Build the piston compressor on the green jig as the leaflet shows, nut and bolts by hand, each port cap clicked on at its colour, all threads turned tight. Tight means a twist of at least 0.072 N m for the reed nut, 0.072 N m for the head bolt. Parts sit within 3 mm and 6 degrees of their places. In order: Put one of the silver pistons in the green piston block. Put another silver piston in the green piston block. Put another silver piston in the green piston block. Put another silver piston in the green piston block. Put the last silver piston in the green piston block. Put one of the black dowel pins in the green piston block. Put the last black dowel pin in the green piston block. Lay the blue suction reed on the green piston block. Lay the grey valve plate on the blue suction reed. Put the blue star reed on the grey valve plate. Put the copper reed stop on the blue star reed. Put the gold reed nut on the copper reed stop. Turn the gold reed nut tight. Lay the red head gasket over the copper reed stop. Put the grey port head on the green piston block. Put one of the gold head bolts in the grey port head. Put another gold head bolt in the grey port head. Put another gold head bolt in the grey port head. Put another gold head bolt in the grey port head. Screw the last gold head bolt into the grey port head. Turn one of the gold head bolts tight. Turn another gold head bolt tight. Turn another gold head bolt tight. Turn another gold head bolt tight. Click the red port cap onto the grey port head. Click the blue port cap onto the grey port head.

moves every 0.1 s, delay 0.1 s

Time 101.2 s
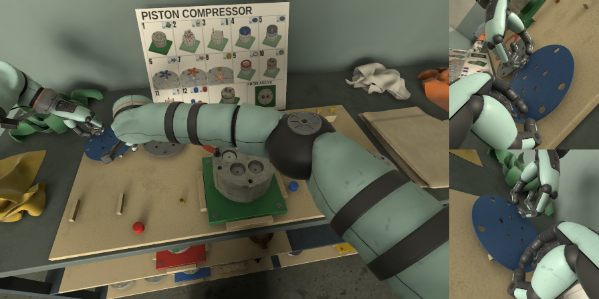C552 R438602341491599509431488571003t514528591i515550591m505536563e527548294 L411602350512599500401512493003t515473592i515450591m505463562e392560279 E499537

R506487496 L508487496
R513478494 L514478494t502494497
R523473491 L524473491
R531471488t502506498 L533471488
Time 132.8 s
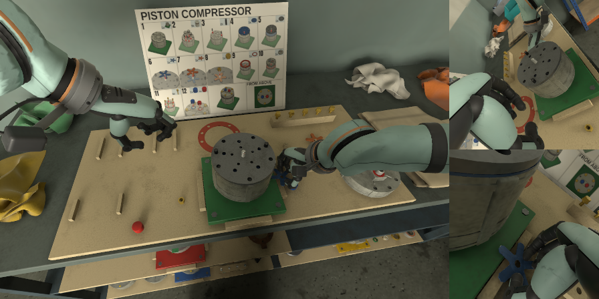C552 R537604316482596479482518597012t514520591i515554592m505537562e615534276 L470560307500600500411500455011t515477591i514445592m505464562e383536273 E499537

hold
Rt500504499m500500497
Ri500496499m500500497
Rt500503499
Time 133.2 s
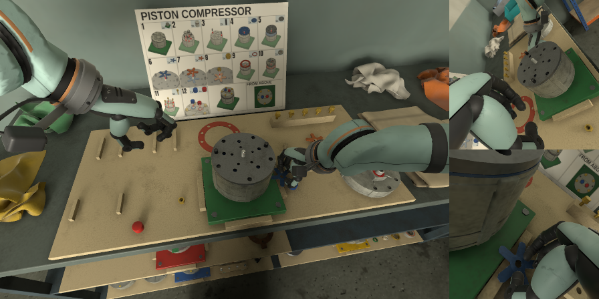C552 R537604316482596479482518597009t514523590i515553591m505537558e615534276 L470560307500600500411500455011t515477591i514445592m505464562e383536273 E499537

Rm500500497
hold
R500499499
R500498499i501495499m500500498
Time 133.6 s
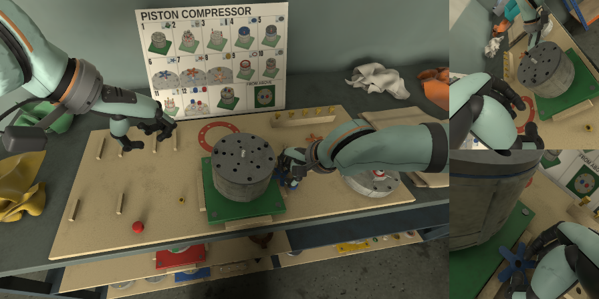C552 R537604316482596479482518597009t514523590i515553591m505537556e615534276 L470560307500600500411500455011t515477591i514445592m505464562e383536273 E499537

R501495499
R501492499
R501491499i500496499m500501499
hold
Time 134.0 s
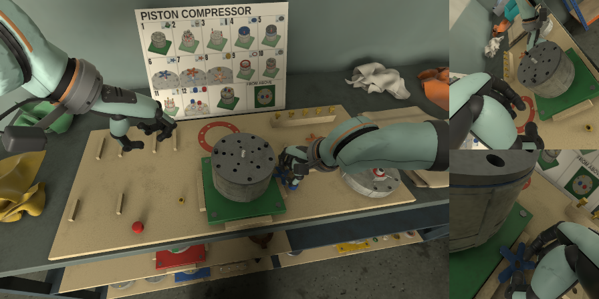C552 R537602316482596479482517597008t514524591i515552592m505537554e615533276 L471560307500600500411500455011t515477591i514445592m505464562e383536273 E499537

R500497499
Ri501496498m500500501
hold
R500496499
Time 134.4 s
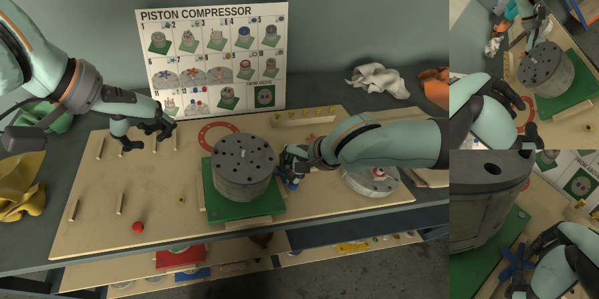C552 R537601316482596479482518597009t514524591i515552592m505538554e615533275 L470560307500600500411500455011t515477591i514445592m505464562e383536273 E499537

R501486500500497499500
R501474500501494498500
R501466500502492498500
R502463499502491498500
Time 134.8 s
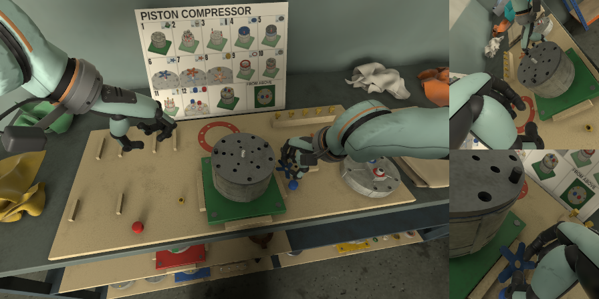C552 R537594317485597479477517596009t514524591i515552592m505538554e616529274 L470560307500600500411500455011t515477591i514445592m505464562e383536273 E499537

R502462499501491498500
R501462500501491498500
R498464500502491498500
R495468499502490498500
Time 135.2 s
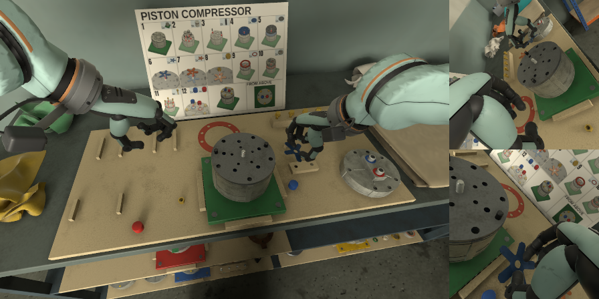C552 R538577317491598480464515592008t514524591i515552592m505538554e617522271 L470560307500600500411500455011t515477591i514445592m505464562e383536273 E499537

R489477498502487498500e493491505
R484487498503485497500e489494511
R479494497504483496500
R475499496504482497500
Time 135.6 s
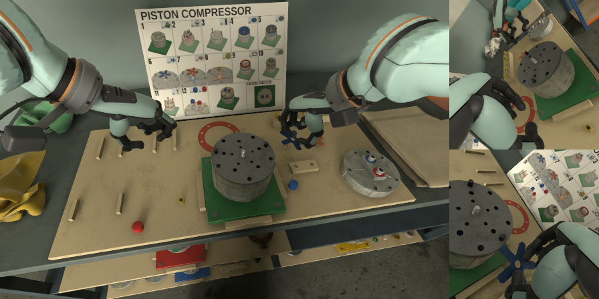C552 R532569317500599484443513581008t514524591i515552592m505538554e613517274 L470560307500600500411500455011t515477591i514445592m505464562e383536273 E499537

R473502496504482497500
R473502495504483496500
R473502495504482496500
R473502495504482497500
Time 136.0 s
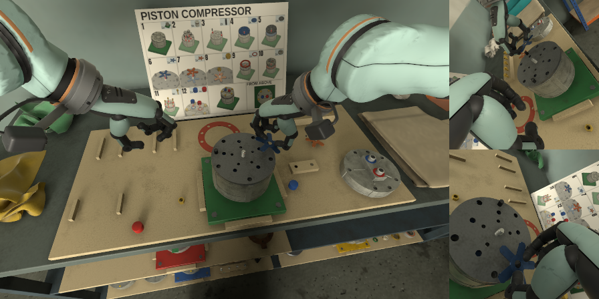C552 R520571315510599492424513563008t514524591i515552592m505538554e604519283 L471560307500600500411500455011t515477591i514445592m505464562e383536273 E499537

R475502495504484497500
R478502496503486498500
R487501497502491499500
hold
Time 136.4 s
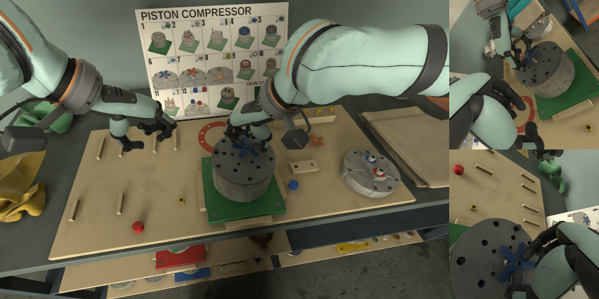C552 R511572314515599498413514548008t514524591i515552592m505538554e598520288 L471560307500600500411500455011t515477591i514445592m505464562e383536273 E499537

R501498499
hold
hold
hold
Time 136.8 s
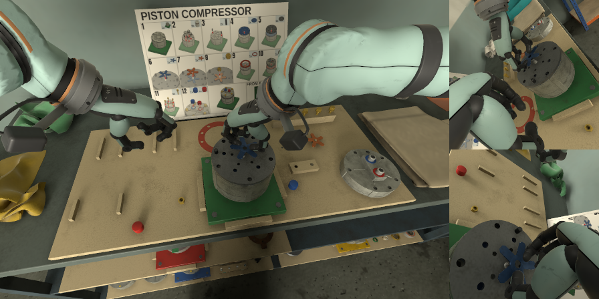C552 R511572314515599499413514547008t514524591i515552592m505538554e597520288 L471560307500600500411500455011t515477591i514445592m505464562e383536273 E499537

hold
R501499499
hold
hold
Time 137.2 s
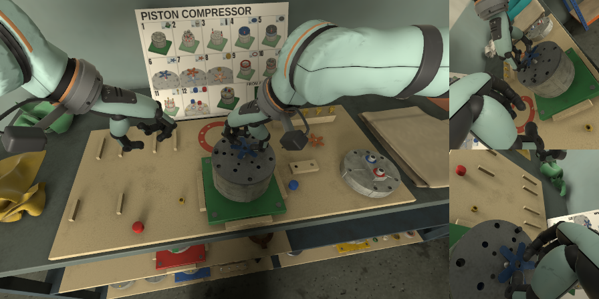C552 R511572314515599499413514547008t514524591i515552592m505538554e597520288 L471560307500600500411500455011t515477591i514445592m505464562e383536273 E499537

hold
R500500499500501499500
R499502499
R499502499500501499500
